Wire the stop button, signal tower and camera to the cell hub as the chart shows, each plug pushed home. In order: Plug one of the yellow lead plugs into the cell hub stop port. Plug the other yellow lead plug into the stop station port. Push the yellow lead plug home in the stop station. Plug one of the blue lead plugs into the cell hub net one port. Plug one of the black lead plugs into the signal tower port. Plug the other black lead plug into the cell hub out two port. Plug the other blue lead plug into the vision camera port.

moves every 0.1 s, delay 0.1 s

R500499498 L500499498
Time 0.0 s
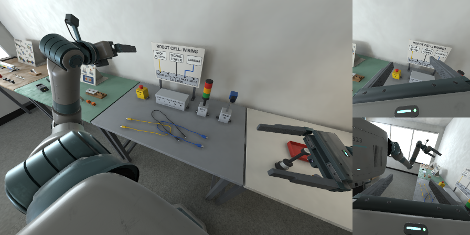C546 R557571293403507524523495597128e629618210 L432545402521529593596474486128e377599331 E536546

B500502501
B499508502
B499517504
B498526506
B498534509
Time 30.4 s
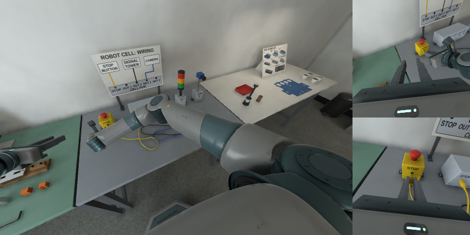C547 R382653372464556574590500544014e483580340 L360613326491557582599500511036e351605193 E474547

R497498506
R497498507
R497498508
R497498508
R497498510
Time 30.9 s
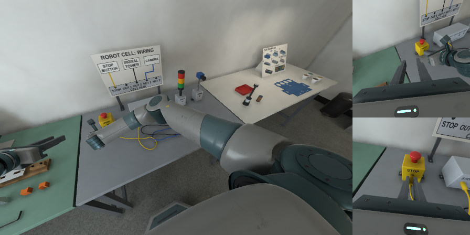C547 R381653374464557574590500544014e482580339 L360613326491557582599500511036e351605193 E474547

R495498512
R494499515
R493499518502500501500
R492499520
hold
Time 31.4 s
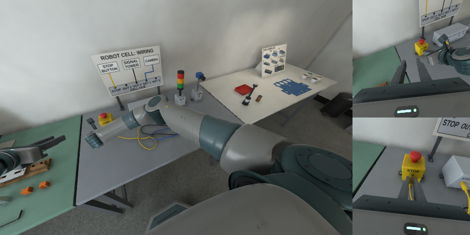C547 R379653375465559573590499544015e480581340 L359613327491557582599500511036e350606195 E474547

hold
R495498515
R497498511
R498498509e498499499
R499497507
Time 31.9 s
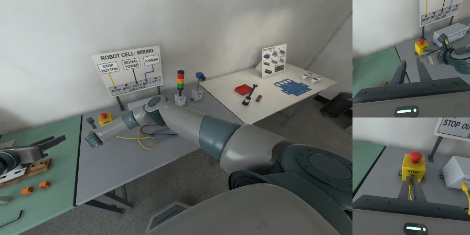C547 R379653376465559573590499544014e480581339 L359613327491557582599500511036e350606195 E474547

hold
hold
hold
hold
hold
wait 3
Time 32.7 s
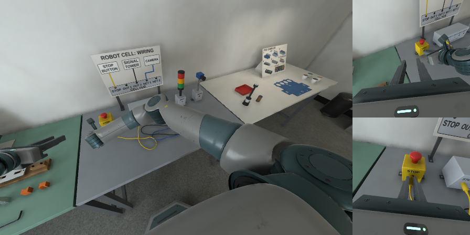C547 R380654375465558573590499544014e480580339 L360614326491557582599500511036e350606194 E474547

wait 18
R500497504
R502497501
R503497499
R505497496
R507498494
R507498493
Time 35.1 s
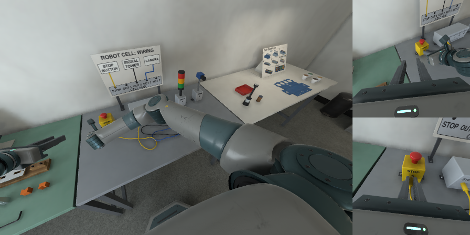C547 R381653374464557574590500544014e482580339 L360614326491557582599500511036e351606193 E474547

R505498495
hold
hold
R501499499
hold
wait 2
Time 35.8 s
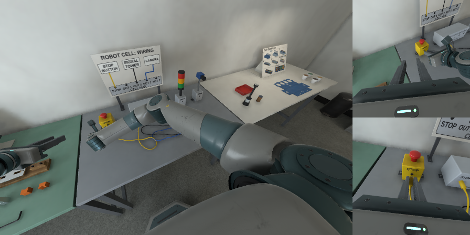C547 R382653373464556574590500544014e482580340 L360614326491557582599500511036e351606193 E474547

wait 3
R502498501497501499500
R501498502495501498500
R500498504495501498500
R499499504
R499499504
R499498505
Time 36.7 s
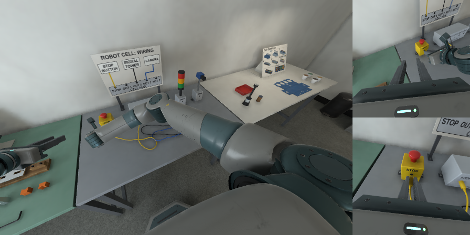C547 R382653374466561572590500543014e482579340 L360614326491557582599500511036e351606193 E474547

R499498505
R499498504
hold
R501498502
hold
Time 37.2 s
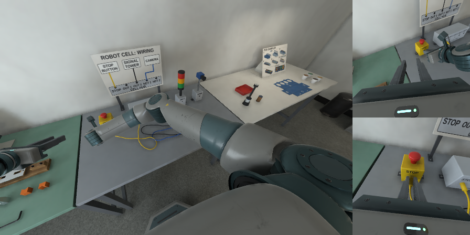C547 R381653375466561571590500543014e482579339 L360614326491557582599500511036e351606193 E474547

hold
R501498501
R500498502
R499498505
R498498507
R497498509
R497498510
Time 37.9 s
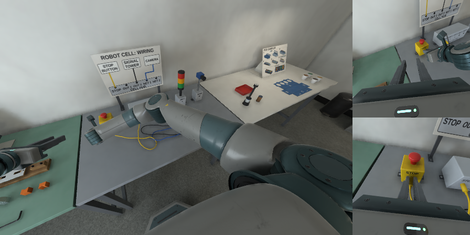C547 R380653376466561571590500543014e481579339 L360614326491557582599500511036e351606193 E474547

R496498512
R496498513
hold
R498498507
R500498504
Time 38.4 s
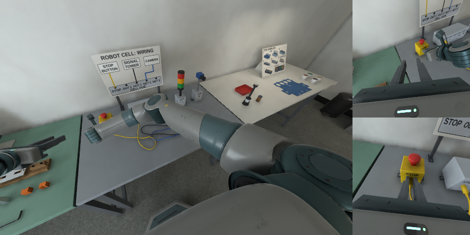C547 R379653378466562571590500543014e480579339 L360613326491557582599500511036e350606194 E474547

R501498502
R502498500
R502498499
R502498499
hold
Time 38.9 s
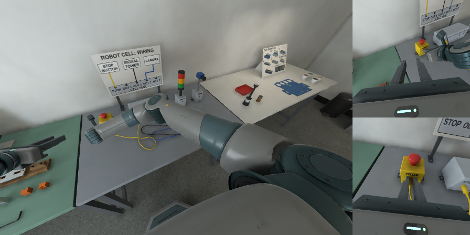C547 R380653377466561571590500543014e481579339 L360614326491557582599500511036e351606193 E474547

R502498499
hold
hold
R502498499500500500517
hold
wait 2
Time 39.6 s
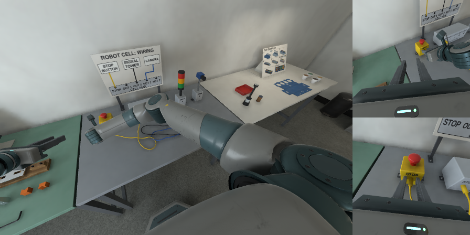C547 R380653377466561571590500543031e481579339 L360614326491557582599500511036e351606193 E474547

R502496498
R504489493
R508477485
R513464476
R517457469e507472514
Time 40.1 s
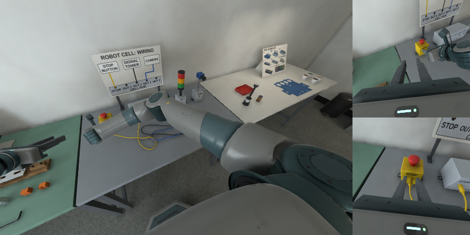C547 R381649375466561572590500543031e482577340 L360614326491557582599500511036e351606193 E474547

R518456466
R517463468
R513472474
R509482484
R505490492
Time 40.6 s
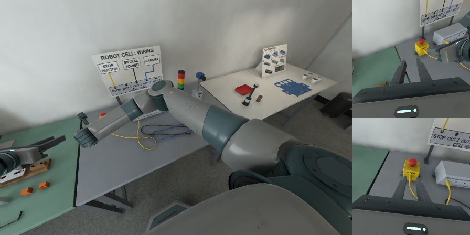C547 R387635363465561571590500544031e485567346 L360614326491557582599500511036e351606193 E474547

R503495497
hold
hold
hold
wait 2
B500494496
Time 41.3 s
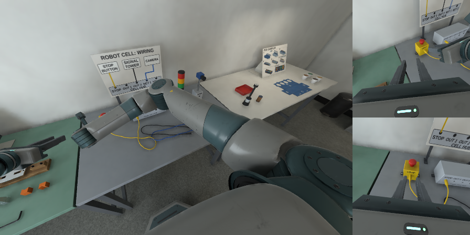C547 R387633362466561571590500543031e485566346 L360614326491557582599500511036e351606193 E474547

B499483488
B499470479
B498459471
B497449463
L503498500 B496441458
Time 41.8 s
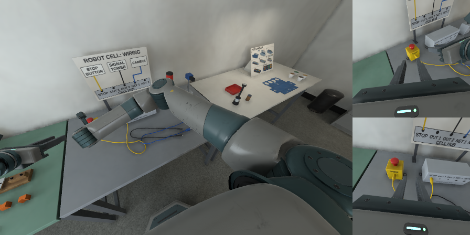C547 R389633362466561572590500543031e483566345 L361614326491557582599500511036e350606191 E474547

B496435454
B496432451
B496431450
B496433451
B496437454
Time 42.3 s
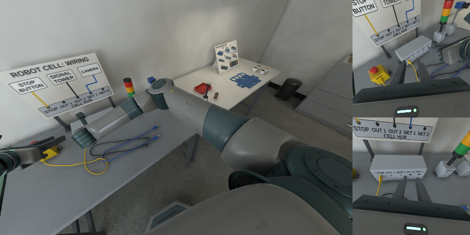C547 R388633361466561571590500543031e480566344 L360614326491557582599500511036e348606189 E474547

B496443459
B497451465
B498462472
B499474480
B499486490
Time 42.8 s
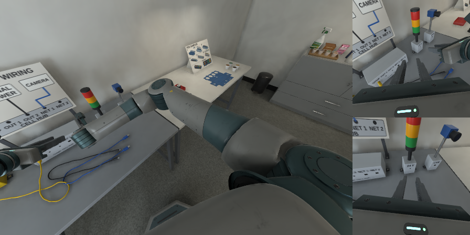C547 R387633361465561571590500543031e481566344 L359613325491557582599501511036e348605190 E474547

hold
hold
R500499498
hold
hold
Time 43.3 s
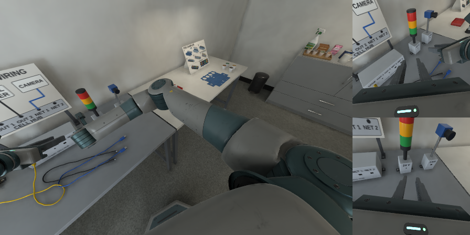C547 R387633361466561572590500543031e485566346 L360614326491557582599500511036e351605193 E474547

hold
hold
hold
hold
hold
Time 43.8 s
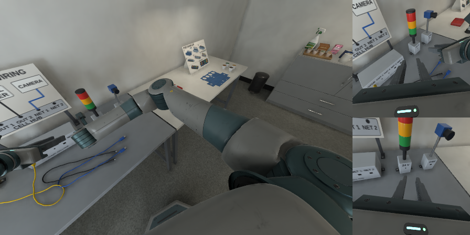C547 R387633361466561571590500543031e485566346 L360614326491557582599500511036e351606193 E474547

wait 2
Le495492499
Le488479496
Le483467494
Le481461494
Le482460495
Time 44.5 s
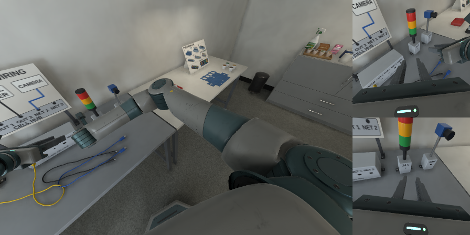C547 R387633361466561571590500543031e485566346 L360614326491557582599500511036e348601192 E474547

Le483461496
Le485463497
Le487466499
Le489469500
Le491472502
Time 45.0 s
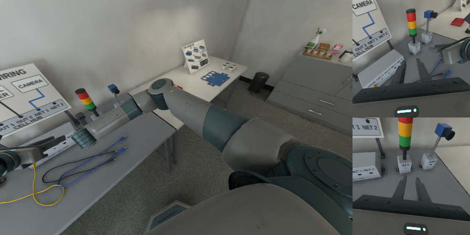C547 R387633362466561572590500543031e485566346 L360614326491557582599500511036e342585190 E474547

Le492473502
Le493475502
Le494477503
Le494477503
Le495479504
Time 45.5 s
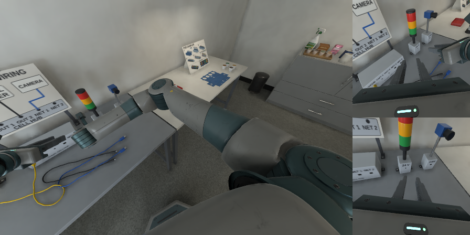C547 R387633362466561571590500543031e485566346 L360614326491557582599500511036e338575191 E474547

Le495479504
Le496481504
Le496482503
Le497482506
Le497483505
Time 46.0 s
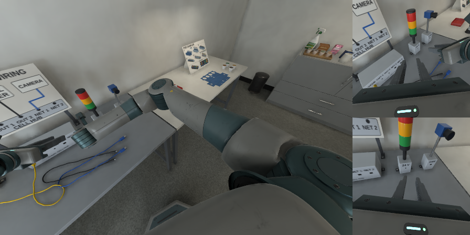C547 R387633361466561572590500543031e485566346 L360614326491557582599500511036e336566192 E474547

Le497483505
Le497483504
Le498484506
Le498484506
Le498484506
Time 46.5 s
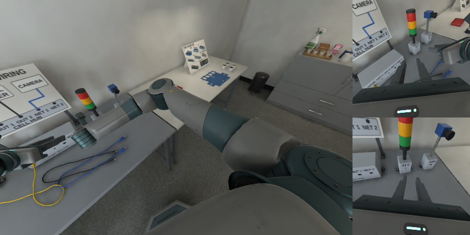C547 R387633361466561571590500543031e485566346 L360614326491557582599500511036e335559193 E474547

Le498484506
Le498482507
Le498482507
Le498482508
Re499501499 Le499482508
